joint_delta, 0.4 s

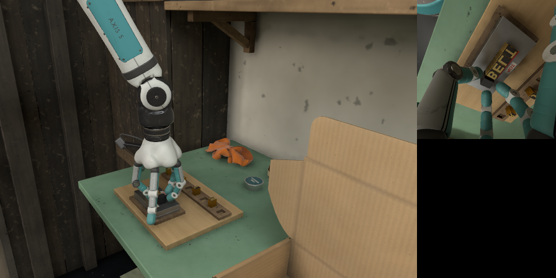R joints -5 47 105 6 26 0, 574 60 67, 3 4 -100, 100 0 3, 30, tips 0 -23 146, 112 -36 130, 14 19 147, -13 19 146, -110 -36 132. Torso joints 781. Camera 493 -635 478, 25 90 -36, 96 -27 2

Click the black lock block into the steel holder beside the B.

R492503462455547551501t500500500i500500500m500500500r500500499l497499497
